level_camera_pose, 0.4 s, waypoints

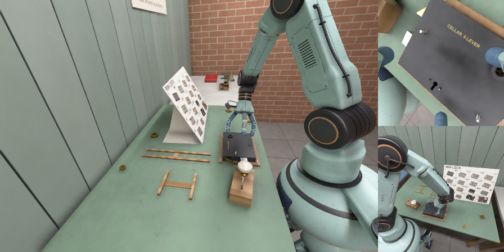R 221 430 677, -15 87 -46, 13 48 87, 113, tips 0 -66 147, 55 32 147, -55 32 147. Base. Camera 524, -3 49 87, 100 6 0
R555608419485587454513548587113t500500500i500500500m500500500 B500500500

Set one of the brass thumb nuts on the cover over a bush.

R559608427487590459515543589082t500512500i484490500m516490500
